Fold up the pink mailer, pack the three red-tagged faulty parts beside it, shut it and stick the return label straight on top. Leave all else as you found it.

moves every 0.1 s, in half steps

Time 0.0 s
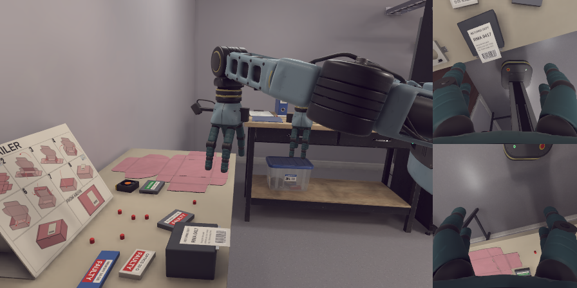C515 R575571495500600500463500407112t519434631i519566631m481566631r481434631e641507533 L508557420500600500536500593112t519566631i519434631m481434631r481566631e548513354

R502498498 L502498498
R502494498 L502494498
R502480498e498482498 L502480498e499482504
R502462500e498466498 L502462500e499466504
R502448500e498450500 L504446499e499450504
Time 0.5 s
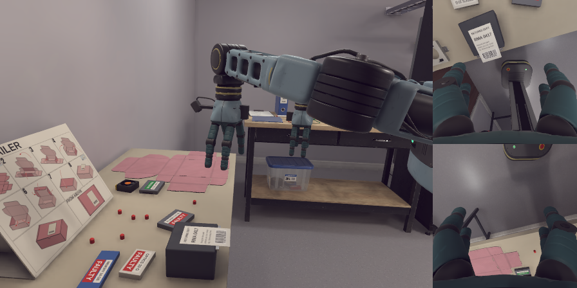C515 R575569495500600500464500407112t519434631i519566631m481566631r481434631e641505533 L508554420500600500536500593112t519566631i519434631m481434631r481566631e548511354

R504444499e496444501 L504444499e498444502
R504454499e496452499 L504456497e498454502
L502474498
R502488498
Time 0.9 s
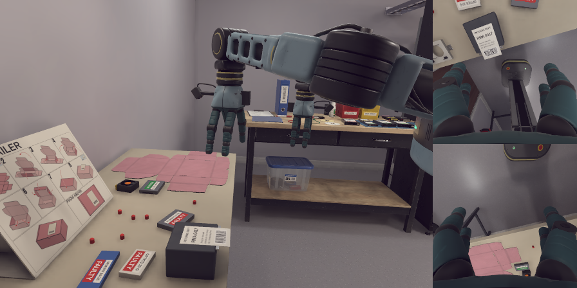C515 R575562495500600500463500407112t519434631i519566631m481566631r481434631e641497533 L509547420500600500536500593112t519566631i519434631m481434631r481566631e548504354

hold
hold
hold
hold
L504498499
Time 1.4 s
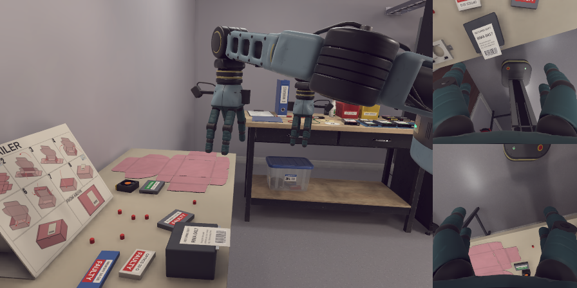C515 R575561495500600500463500407112t519434631i519566631m481566631r481434631e641497533 L508547420500600500536500593112t519566631i519434631m481434631r481566631e548503354

L509506506506502497500
L526520522514504487500
L551540545528508475500
L580554571543510459500e494548489
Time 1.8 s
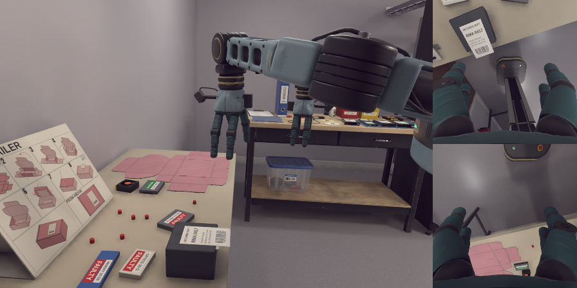C515 R575561495500600500463500407112t519434631i519566631m481566631r481434631e641497533 L511549423505600506538492592112t519566631i519434631m481434631r481566631e547505354

L611558593559510444500e495562483
L638550611574504429500e497576474
L658526619588494413500e499594472
L661492621595478397500e507610462
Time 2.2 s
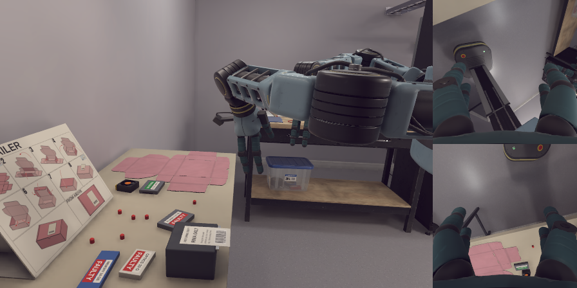C515 R575561495500600500463500407112t519434631i519566631m481566631r481434631e641497533 L531557439537585538532450581112t519566631i519434631m481434631r481566631e546516351

L642452610596460383500e518618452
L602424591592440369500e530622442
L546412565579422357500e543624435
L486430535559408345500e556620431
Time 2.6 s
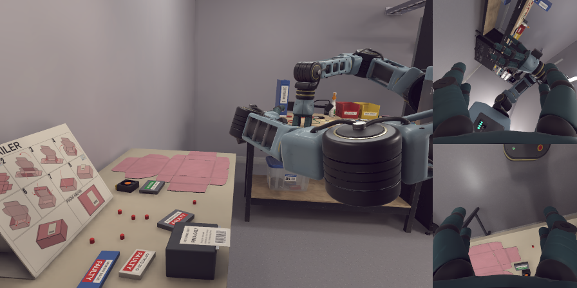C515 R575561495500600500463500407112t519434631i519566631m481566631r481434631e641497533 L550547457557522579469417546112t519566631i519434631m481434631r481566631e550533343

L436472506535400337500e568614426
L408538476507400330500e579602422
L410610454483408328500e587588421
L445674433460422328500e591570420
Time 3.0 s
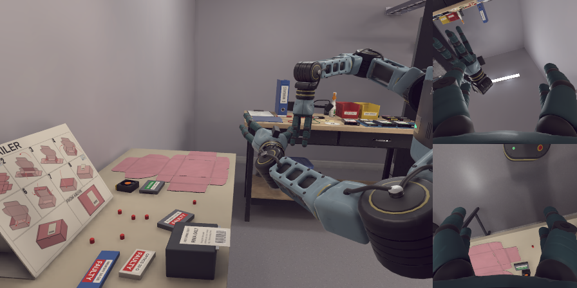C515 R575561495500600500464500407112t519434631i519566631m481566631r481434631e641497533 L536549455499482598401485496112t519566631i519434631m481434631r481566631e560549331

L502716420444442331500
R502500500 L569732412433464337500e590536426
L632718409431484346500e583522434
L679682410435502357500e574508440
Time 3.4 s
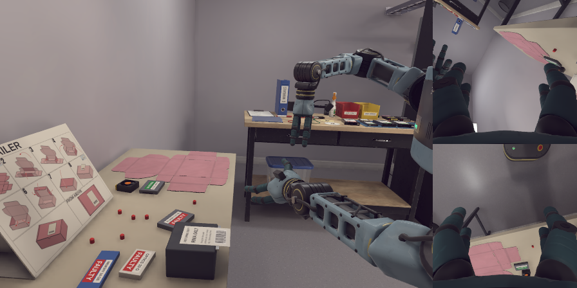C515 R575561495500600500464500407112t519434631i519566631m481566631r481434631e640497533 L544584442481527594426559468112t519566631i519434631m481434631r481566631e575556319

L706638413442514372500e564498448
L711594420451522387500e553492456
L696554429462526405500e542488464
L666524441472526424500e532490474
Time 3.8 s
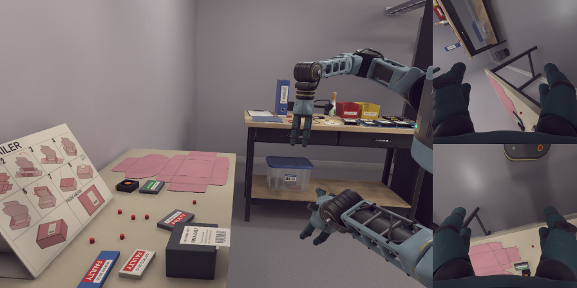C515 R575561495500600500464500407112t519434631i519566631m481566631r481434631e640497533 L576601430514552584466582455112t519566631i519434631m481434631r481566631e584555311

L626506454479522443500e521492482
L582498471487516464500e512496490
L544498484
hold
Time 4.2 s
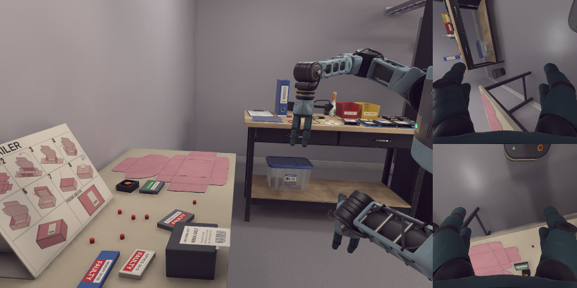C515 R575561495500600500463500407112t519434631i519566631m481566631r481434631e640497533 L589601425531553579480585451112t519566631i519434631m481434631r481566631e587554308

hold
L502498500500502498500
L502498500
hold
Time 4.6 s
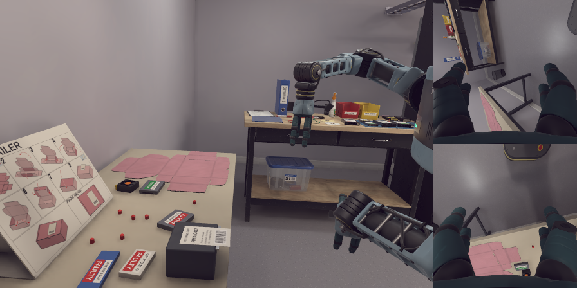C515 R575561495500600500463500407112t519434631i519566631m481566631r481434631e640497533 L589601425532553578480585451112t519566631i519434631m481434631r481566631e587554309

hold
B502497501
B504491504
B508484507
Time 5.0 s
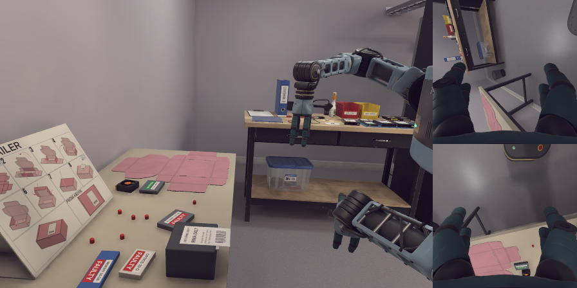C515 R574561496500600500464500407112t519434631i519566631m481566631r481434631e640497535 L589601426532553579480585451112t519566631i519434631m481434631r481566631e587554310

B511478509
B514472511
B517467514
B520461516
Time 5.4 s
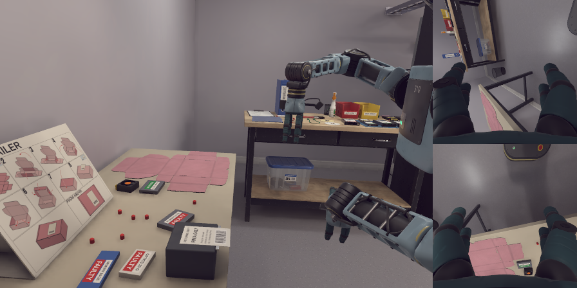C515 R570561507500600500467500405112t519434631i519566631m481566631r481434631e634497546 L587601437529553580482585450112t519566631i519434631m481434631r481566631e589554320

B522456518
B524452520
B527448522
L502500502 B530444524
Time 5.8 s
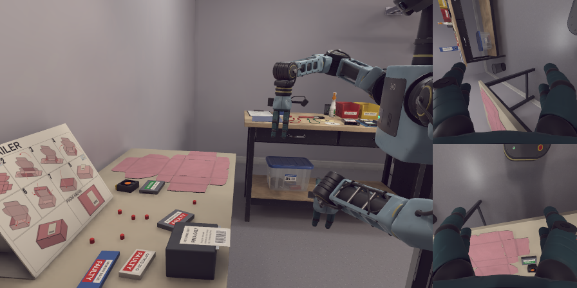C515 R562561524500600500473500404112t519434631i519566631m481566631r481434631e624497567 L583601456525553581485585449112t519566631i519434631m481434631r481566631e592554338

B531440526
B532437527
B534435527
B535433528
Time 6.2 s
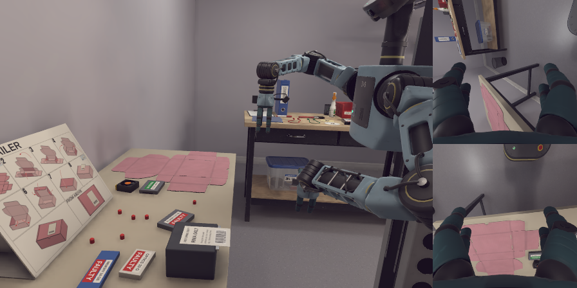C515 R550561546500600500480500402112t519434631i519566631m481566631r481434631e609497592 L576601480518553583489585448112t519566631i519434631m481434631r481566631e594554362

B536432528
B536431529
B536432529
B535432529
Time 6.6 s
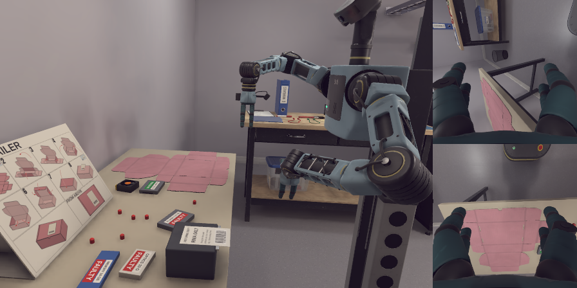C515 R534561569500600500489500401112t519434631i519566631m481566631r481434631e590497620 L566601505511553584493585447112t519566631i519434631m481434631r481566631e594554389

B535433528
B534434528
B533437527
B531440525
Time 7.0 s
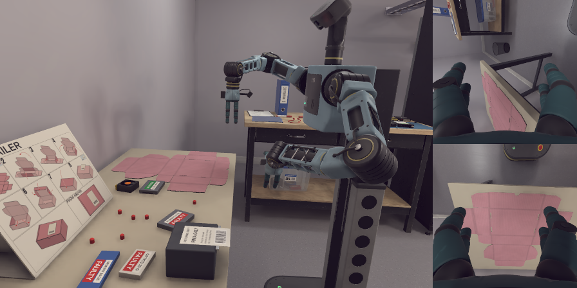C515 R519561589500600500496500400112t519434631i519566631m481566631r481434631e570497644 L556601528505553585497585447112t519566631i519434631m481434631r481566631e593554415

B530443524
B528446522
B526451521
B523455519
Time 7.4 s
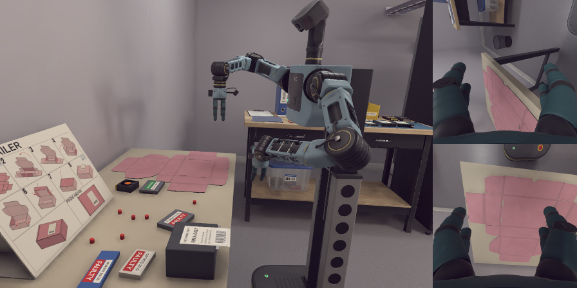C515 R506561603500600500502500400112t519434631i519566631m481566631r481434631e552497664 L547601544500553585500585447112t519566631i519434631m481434631r481566631e589554436

B520460517
B517465514
B514472512
B511477510
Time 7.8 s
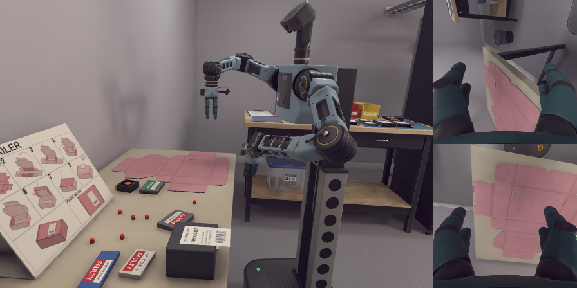C515 R496561614500600500507500400112t519434631i519566631m481566631r481434631e539497675 L539601557496553585503585447112t519566631i519434631m481434631r481566631e586554449

B508483507
B506489504
hold
hold
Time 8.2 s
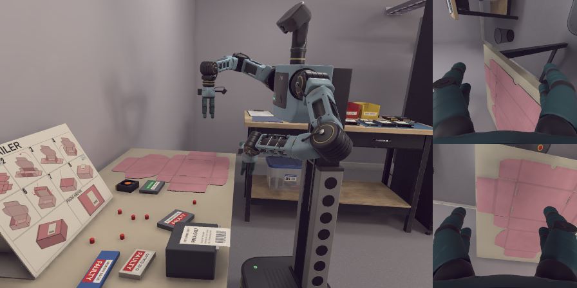C515 R493561617500600500508500400112t519434631i519566631m481566631r481434631e535497679 L536601560495553585504585447112t519566631i519434631m481434631r481566631e585554454

hold
hold
hold
hold
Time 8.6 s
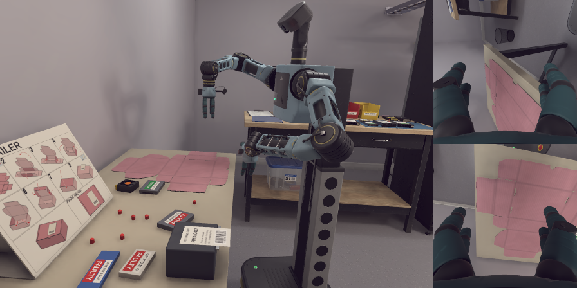C515 R493561616500600500508500400112t519434631i519566631m481566631r481434631e535497679 L537601559495553585503585447112t519566631i519434631m481434631r481566631e585554454

hold
R504500497500498500500
R506502491495494497500
R511508482493488493500
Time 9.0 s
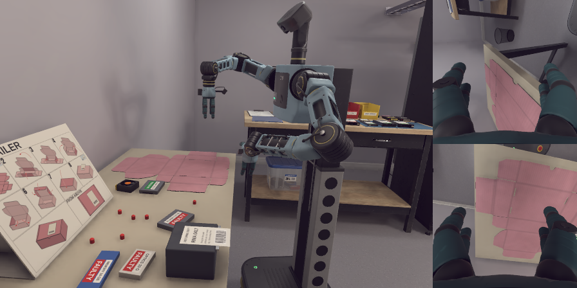C515 R493561616501600500509500400112t519434631i519566631m481566631r481434631e535497679 L537601559495553585503585447112t519566631i519434631m481434631r481566631e585554454

R515512471486482488500
R521518458479474484500e482524493
R526520444472468479500e478534492
R532522431463462476500e474544491
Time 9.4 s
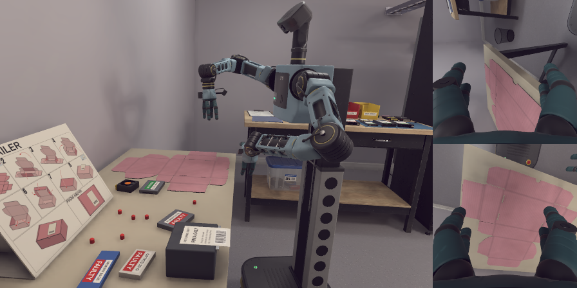C515 R496564608511599489522487403112t519434631i519566631m481566631r481434631e533500678 L537601559495553585503585447112t519566631i519434631m481434631r481566631e585554454

R536522418455456474500e472552489
R540520409444452474500e471560487
R540516399434452474500e471572485
R541508393422452476500e475578484
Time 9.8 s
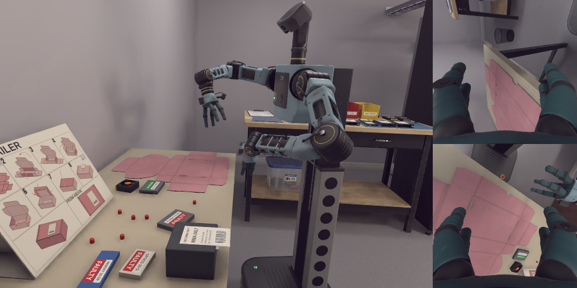C515 R503567594530589467541456420112t519434631i519566631m481566631r481434631e528508676 L537601559495553585503585447112t519566631i519434631m481434631r481566631e585554454

R539498389411456478500e479590484 Le498502500
R530488389401462482500e485602483
R519478391392472485500e493610483
R500472400383486493500e505620485
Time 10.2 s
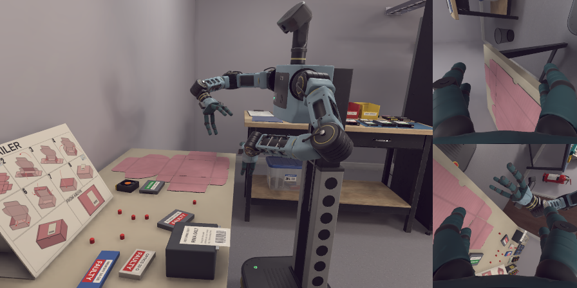C515 R507566578547565440548424455112t519434631i519566631m481566631r481434631e525523673 L537601559495553585503585447112t519566631i519434631m481434631r481566631e585554454

R480468412378504498500e517626485
R455470431378522502500e532630486
R432474450380544502500
R410480464383566495500
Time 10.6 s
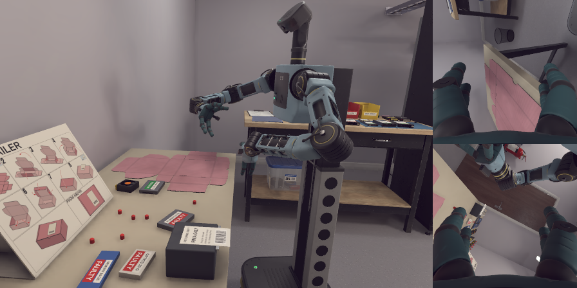C515 R501559563541508409547413513112t519434631i519566631m481566631r481434631e528542671 L537601559495553585503585447112t519566631i519434631m481434631r481566631e585554454

R392490475387588474500e572646460
R373510487397604448500e583648442
R357548496412612419500e590640426
R345604496442612393500e586622415
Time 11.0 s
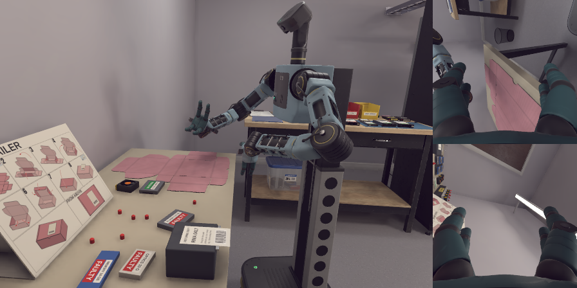C515 R480559561486454412538416538112t519434631i519566631m481566631r481434631e539564663 L537601559495553585503585447112t519566631i519434631m481434631r481566631e585554454

R347658477482598381500e563590413
R371682453528568387500e523550427
R404674434564534405500e482512446
R437646436588506425500
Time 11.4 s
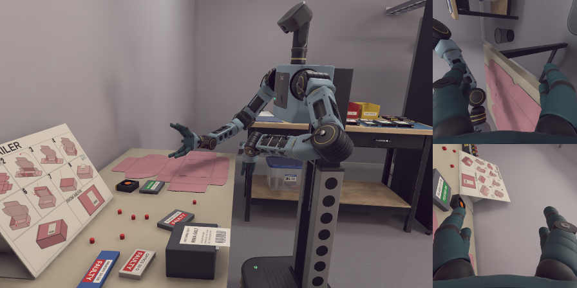C515 R459582556438479425503403525112t519434631i519566631m481566631r481434631e544574651 L537601559495553585503585447112t519566631i519434631m481434631r481566631e585554454

R461618456599488439500e433460480
R479594486604478448500e427446489
R495576515603474454500e425436491
R505558540600472459500e430432493
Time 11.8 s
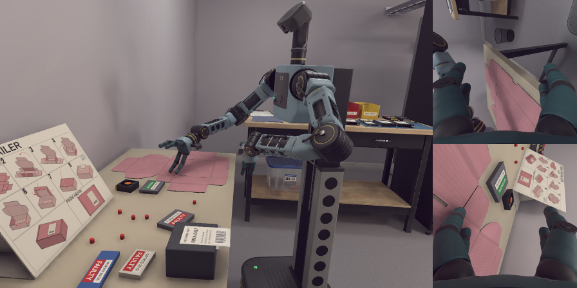C515 R454602551448544426472410466112t519434631i519566631m481566631r481435632e534567649 L537601559495553585503585447112t519566631i519434631m481434631r481566631e585554454

R516542562595472462500e434430494
R523530579591472463500e440432495
R528518595587474464500t500493498r500493498
R529504600579476465500t500489496r500492497
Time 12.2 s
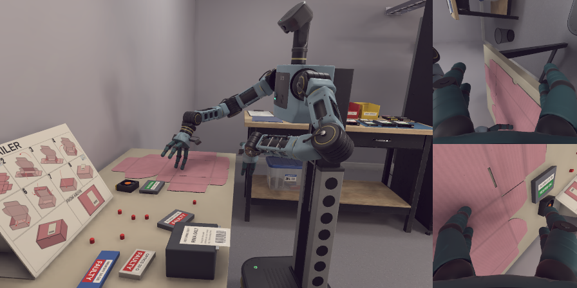C515 R457606560467578447466438430108t519442634i519566631m481566631r481437632e524557648 L537601559495553585503585447112t519566631i519434631m481434631r481566631e585554454

R531488602573478468500t500488496
R530472598566480470500t500495498r500499500
R531462592558482473500t500501500r500501500
R529458582550486474500
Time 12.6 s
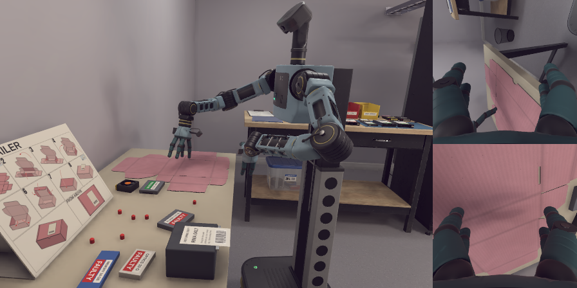C515 R463604578488597480468477408112t519432630i519566631m481566631r481433631e519548648 L537601559495553585503585447112t519566631i519434631m481434631r481566631e585554454

R526458573543488478500
R521462561535490481500
R517468548530492484500
R514476534520496488500
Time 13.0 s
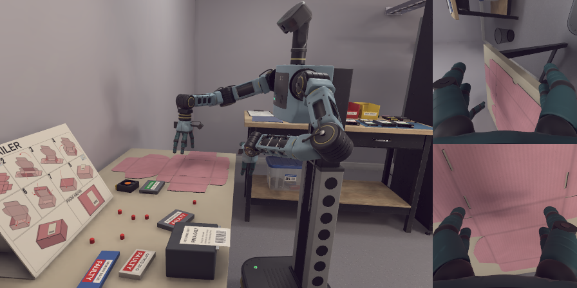C515 R466599587497600496472496404112t519433631i519566631m481566631r481434631e517543648 L537601559495553585503585447112t519566631i519434631m481434631r481566631e585554454

R510484521513498494500
hold
hold
hold
hold
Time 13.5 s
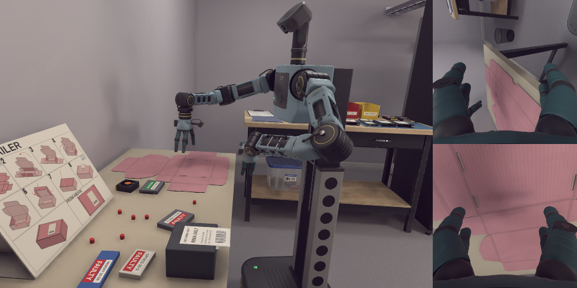C515 R467597590500600502473502404112t519433631i519566631m481566631r481434631e516542648 L537601559495553585503585447112t519566631i519434631m481434631r481566631e585554454

hold
hold
R502498502
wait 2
R500526502t500506500i500495500m500495500r500505500 L505504507500496500500t500495500i500505500m500505500r500495500
R498554502500498500500r500506500 L508508513500492500500t500489500i500511500m500511500r500489500
R496582503t500506500i500495500m500495500 L510510519500488500500t500497501i500506502m500506502r500494502
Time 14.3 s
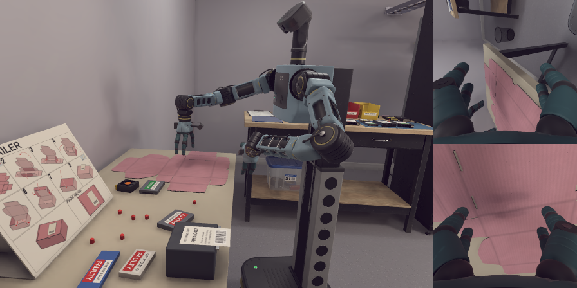C515 R467601590501600502473502404106t519439631i519562631m481562631r481439631e516543647 L537602560493553585505585447102t519559631i519441632m481441632r481559632e585555454

R496592503t500504500i500496500m500496500r500505500 L510512521500486500500t500490502i500516503m500516503r500484503
R498588500t500503501i500497501m500497501r500504501 L512512520500486500500t500491499i500508499m500508499r500492499
R500574500t500508501i500489502m500489502r500512502 L512512520500486500500t500498500i500503500m500503500r500497500
R500560502t500503501i500497501m500497501r500503501 L512510520500486500500t500492500i500514500m500514500r500486500
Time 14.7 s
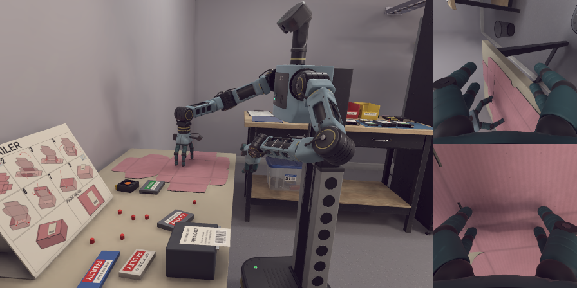C515 R466615590501600502473502404093t519445632i519555633m481555633r481446632e518548644 L538604563487553584509585448088t519553632i519449633m481449633r481551633e588557455

R502544502t500506501i500492501m500492501r500508501 L512510520500484502500t500494500i500504499m500504499r500496499
R502528502t500497499i500503498m500503498r500495498 L512512520500484502500t500492499i500506498m500506498r500494498
R505528503t500496499i500504498m500504498r500495499e499502492 L508512521500484500500t500493499i500505498m500505498r500495498
R520526500i500505498m500505498r500494499 L506514519500486500500t500491499i500509499m500509499r500491499
